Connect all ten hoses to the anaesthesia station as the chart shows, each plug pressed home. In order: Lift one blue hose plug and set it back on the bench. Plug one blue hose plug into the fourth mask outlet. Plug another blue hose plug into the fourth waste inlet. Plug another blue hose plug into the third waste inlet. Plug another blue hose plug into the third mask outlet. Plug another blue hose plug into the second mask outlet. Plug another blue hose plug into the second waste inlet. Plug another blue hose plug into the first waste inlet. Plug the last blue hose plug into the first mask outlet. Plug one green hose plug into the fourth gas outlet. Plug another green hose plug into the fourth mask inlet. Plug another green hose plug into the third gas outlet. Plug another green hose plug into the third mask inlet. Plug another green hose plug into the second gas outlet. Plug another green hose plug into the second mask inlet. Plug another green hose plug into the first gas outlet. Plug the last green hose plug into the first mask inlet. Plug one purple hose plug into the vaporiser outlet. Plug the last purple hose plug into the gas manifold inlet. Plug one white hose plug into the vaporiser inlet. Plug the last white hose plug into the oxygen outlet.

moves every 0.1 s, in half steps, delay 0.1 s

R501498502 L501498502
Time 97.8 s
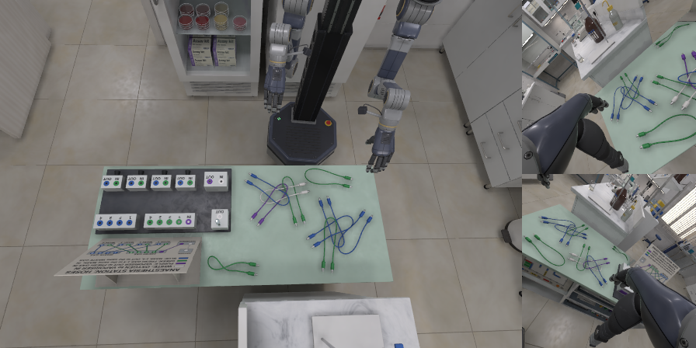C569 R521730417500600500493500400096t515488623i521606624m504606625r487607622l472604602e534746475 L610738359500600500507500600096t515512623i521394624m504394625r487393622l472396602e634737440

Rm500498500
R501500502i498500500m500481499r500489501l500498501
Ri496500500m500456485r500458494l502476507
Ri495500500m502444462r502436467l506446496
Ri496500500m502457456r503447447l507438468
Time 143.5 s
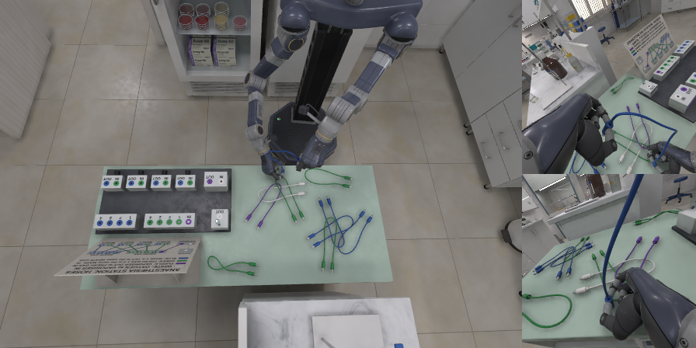C569 R535801365578561486476509403003t518533606i519558608m506545563r490542556l478541551e500776476 L539726346478597507533500594003t516466606i518442609m506455562r489457556l478458551e598725415

R480438469499502503500t502517490i504483489 L535526491508488525500
R467436447497502503500i503483489e452458448 L542532487509486529500
R457438436495504504500e454450439 L546534486508486531500
R454440433495504504500e464450438 L546534486506486532500
R455440435495504504500e472450437 L545532488506484532500
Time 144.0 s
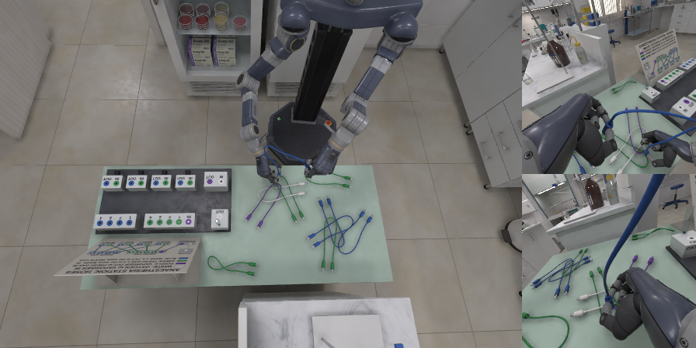C569 R527786354577562484474507404003t519533607i518558608m506545563r490543556l478542551e490768465 L548733343455589510522500597003t516466606i518442609m506455562r489457556l478458551e603739416

R455442435495506504500 L545532488506484532500
R454444433495506504500 L545534488504486532500
R454444433495504504500 L545534488502486533500
R454442433495504504500 L545534488502486533500
R457444436495506504500 L543532489502486533500
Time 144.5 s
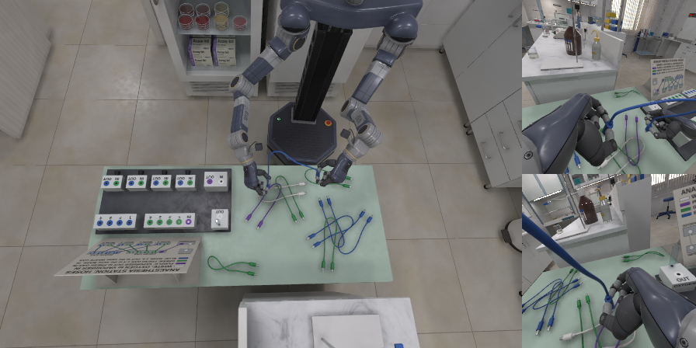C569 R514770335574564479471502404003t519533607i518558608m506545563r490543556l478542551e485753448 L558742339429570505508500600003t516466606i518442609m506455562r489457556l478458551e609755423

R468456449 L535524491499488525500
R477470467499504503500 L525516494499492517500
R489484485 L512508498500496508500
hold
hold
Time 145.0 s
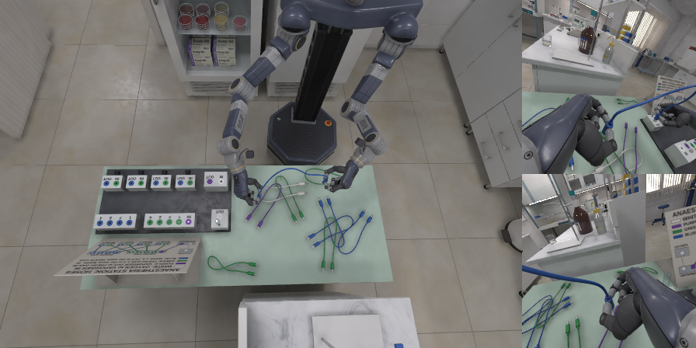C569 R505760322572565475468499405003t519533607i518558608m506545563r490543556l478542551e486743437 L566748336416555498498500600003t516466606i518442609m506455562r489457556l478458551e612763429

hold
hold
hold
B502496499
B505489498
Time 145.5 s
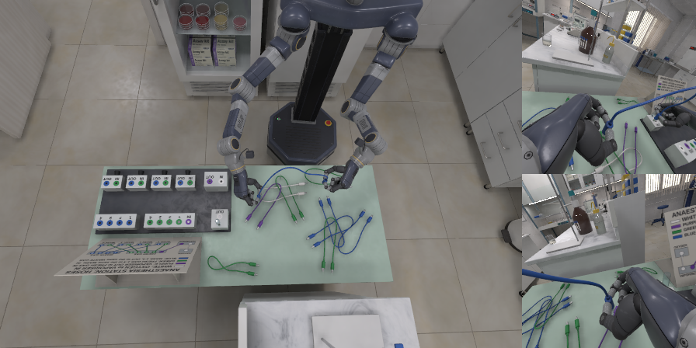C569 R505760322572565475468499405003t519533607i518558608m506545563r490543556l478542551e486743437 L566748336416555499498500600003t516466606i518442609m506455562r489457556l478458551e612763429

B508482496
B511475495
B514469494
L499498503 B516463492
B518457491
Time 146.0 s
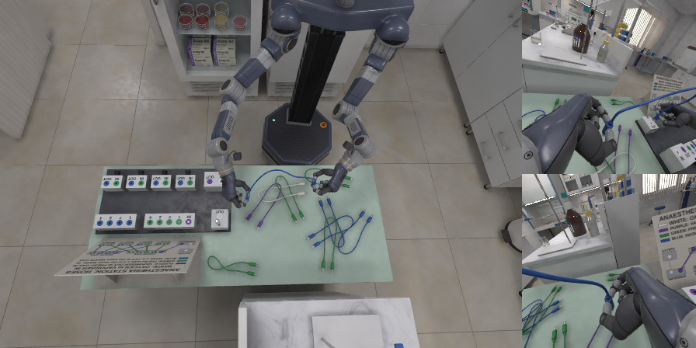C569 R491760320571565474466499406003t519533607i518558608m506545563r490543556l478542551e473743434 L552748332416555500500500600003t516466606i518442609m506455562r489457556l478458551e600763424

Rt500517490 B521452490
B523448489
B525444489
B526441488
B526439487
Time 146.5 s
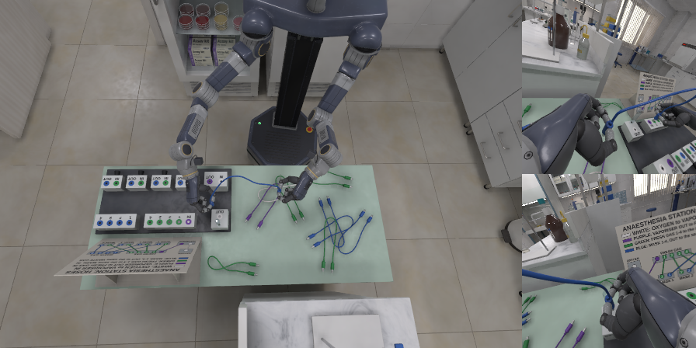C569 R456760314570565471462499407003t518533607i518558608m506545563r490543556l478542551e443743429 L517748324416555503504500600003t516466606i518442609m506455562r489457556l478458551e568763414

B527437487
B528436487
B528436487
B527437487
B527438487
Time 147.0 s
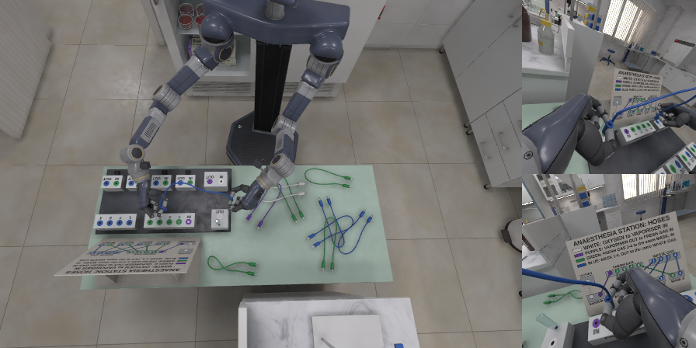C569 R410761309569565467458499409003t517533607i518558608m506545563r490543556l478542551e403743425 L472748316417555507509500600003t516466606i518442609m506455562r489457556l478458551e528763403

B526441488
B525444489
B523448489
B521452490
B518457491
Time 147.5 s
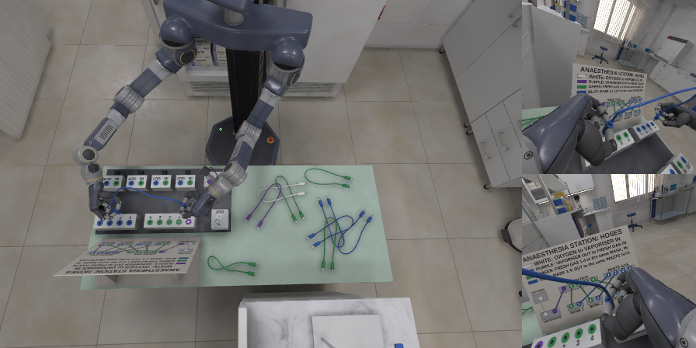C569 R368761306567565464454499411003t517533607i518558608m506545563r490543556l478542551e366743422 L430748310417555511513500599003t516466606i518442609m506455562r489457556l478458551e490763395

B516463492
B514469494
B511475495
B508482496
B505489498
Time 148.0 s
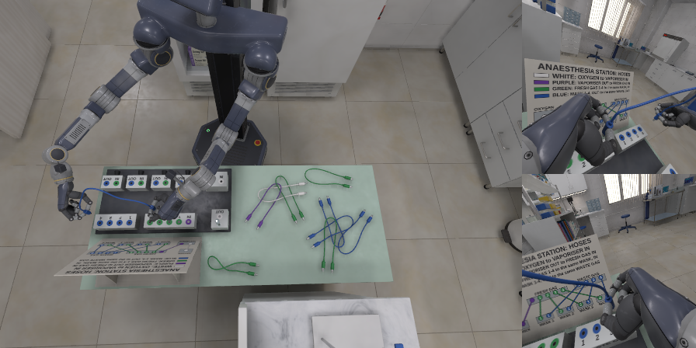C569 R343761305566565462451499413003t517533607i518558608m506545563r490543556l478542551e344743422 L404748308418555514516500599003t516466606i518442609m506455562r489457556l478458551e467763391

hold
L505498502
hold
hold
hold
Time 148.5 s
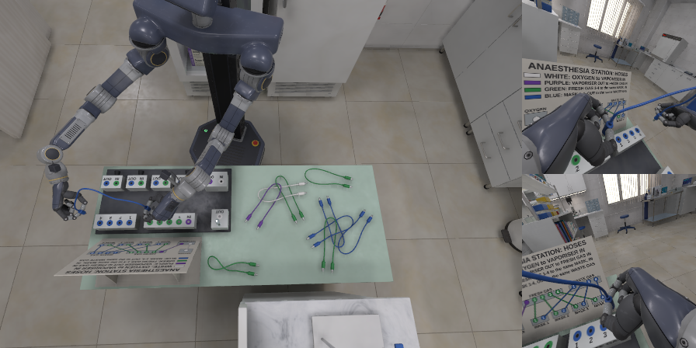C569 R340760305566565462451499413003t517533607i518558608m506545563r490543556l478542551e341743422 L402747307417555514516500599003t516466606i518442609m506455562r489457556l478458551e464763390

hold
hold
R504496503
hold
hold
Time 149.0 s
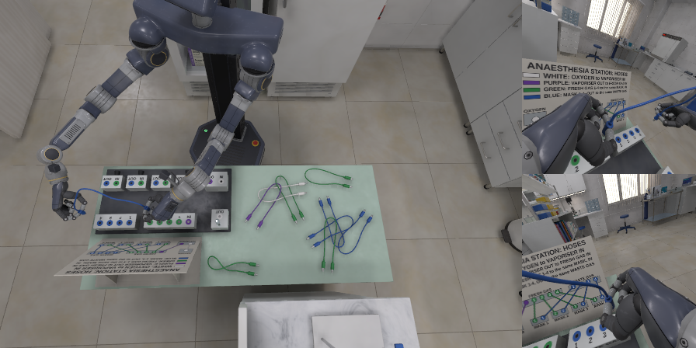C569 R339760305566565462451499413003t517533607i518558608m506545563r490543556l478542551e341743422 L401748307417555514517500599003t516466606i518442609m506455562r489457556l478458551e464763390

R507522492 L504524498
R510548484500498500500 L505552493
R511574483 L507574487501498502500
R509584486 L507584487
R506572495 L505572493498498501500
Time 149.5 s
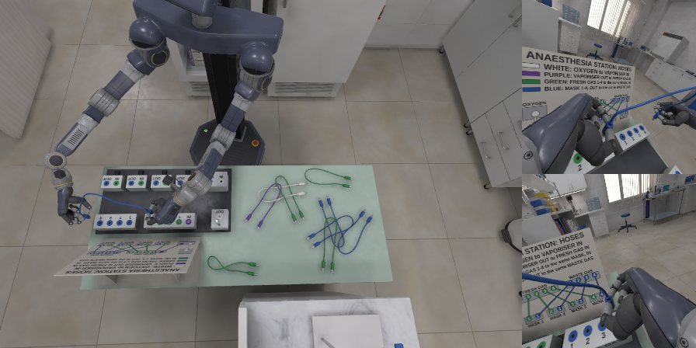C569 R340770302567565463452499412003t517533607i518558608m506545563r490543556l478542551e345745418 L402758305417555514516500599003t516466606i518442609m506455562r489457556l478458551e466766392

R503548501 L505548497
R502522504 L504524500
R504506503501500502500
R503498501
hold
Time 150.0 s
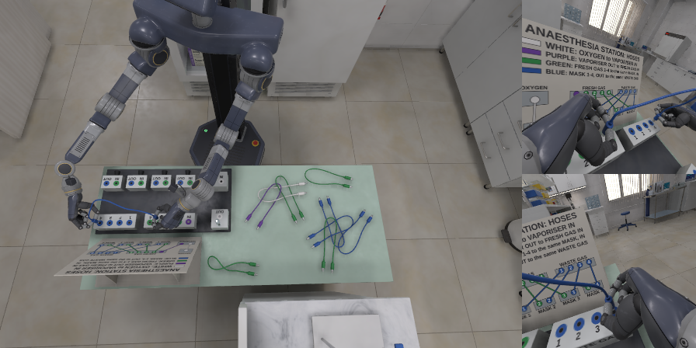C569 R341783301566565463452499412003t517533607i518558608m506545563r490543556l478542551e349749416 L402770304417554513515500599003t516466606i518442609m506455562r489457556l478458551e469769395

hold
hold
R504504503499500498500
R504512503497500495500
R504514503
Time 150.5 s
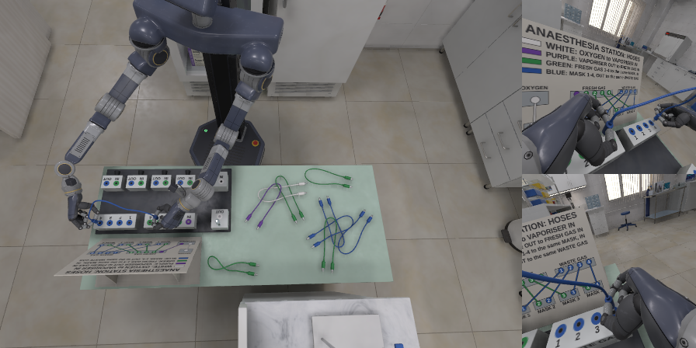C569 R341783301566565463452499412003t517533607i518558608m506545563r490543556l478542551e349749415 L402770304417554513515500599003t516466606i518442609m506455562r489457556l478458551e469769395

R502508504
R502506504
R503508501
hold
R504500503
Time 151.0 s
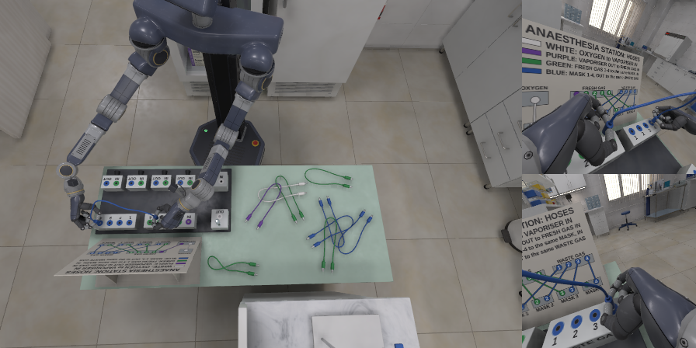C569 R341787301568563462452499412003t517533607i518558608m506545563r490543556l478542551e351750415 L402770304417554513515500599003t516466606i518442609m506455562r489457556l478458551e469769395

hold
hold
R502500504504500507500t501515491i503484490
R502502504507500514500t501513493i503486492
R502504504508500516500t501511494i503487493
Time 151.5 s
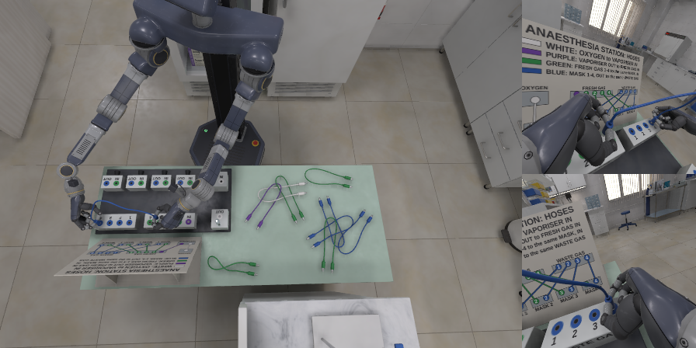C569 R341787301566565463452499412003t517533607i518558608m506545563r490543556l478542551e350749415 L402770304417554513515500599003t516466606i518442609m506455562r489457556l478458551e469769395

R501506502507500514500t501510495i502488494e492486497
R499506503505500509500t500509495i502489494
Ri502490494
Rt499508496
hold
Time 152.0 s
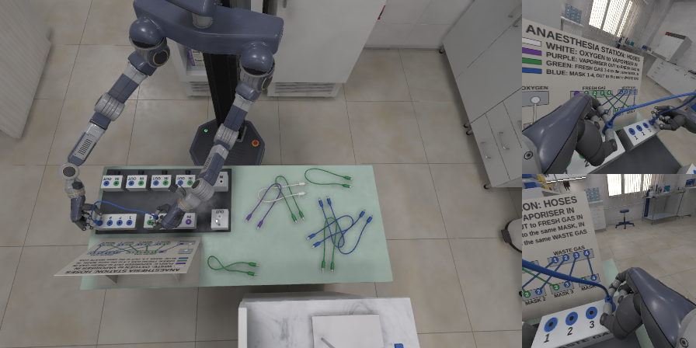C569 R340788301560573467452499412003t517533607i519558609m506545563r490543556l478542551e348748415 L402770304417554513515500599003t516466606i518442609m506455562r489457556l478458551e469769395

Ri501491495
Rt500509495i501489494
R503500505t501515492i503484490m500500501
R504500507502500499500t502517490i504482488
R504508507t502518490
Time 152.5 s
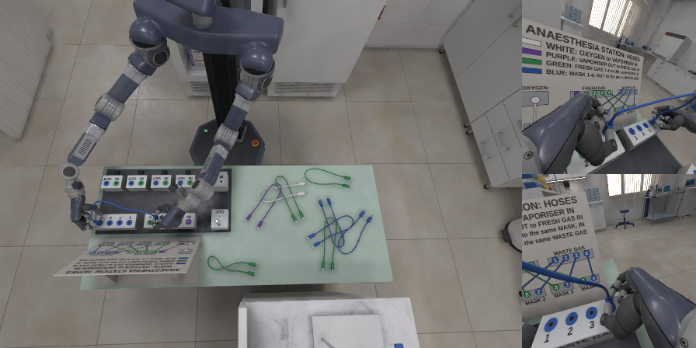C569 R340788301560573466452499412003t517533607i518558609m506545563r490543556l478542551e348748415 L402770304417554513515500599003t516466606i518442609m506455562r489457556l478458551e469769395

R503516505
R503522505m500500499
R503526505
R503528505503500501500
hold
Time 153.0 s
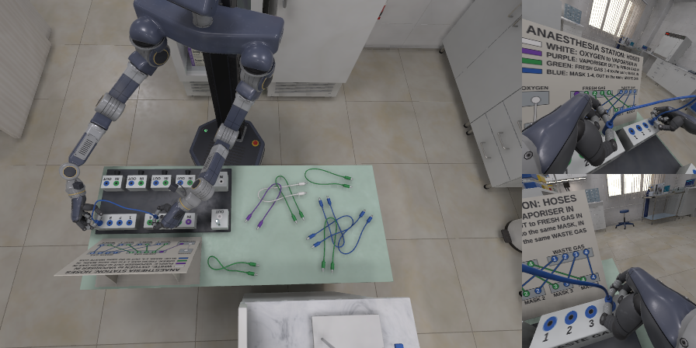C569 R340789301560573466452499412003t518533606i519558608m506545563r490543556l478542551e349748415 L402770304417554513515501599003t516466606i518442609m506455562r489457556l478458551e469769395

R504512507
R504504507
hold
R504504507
hold
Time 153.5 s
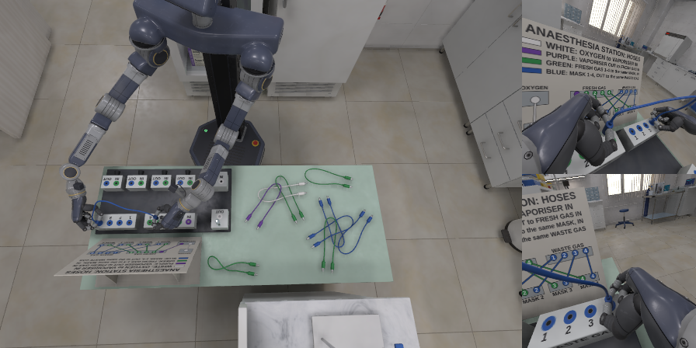C569 R340790301559573467452499412003t518533607i519558608m506545563r490543556l478542551e349748415 L402770304417554513515500599003t516466606i518442609m506455562r489457556l478458551e468769395

hold
R504500507t500513493i502486491
R503498505t500505498i501495498
Rt500499500i500501500
R503496505t499497501i497502500
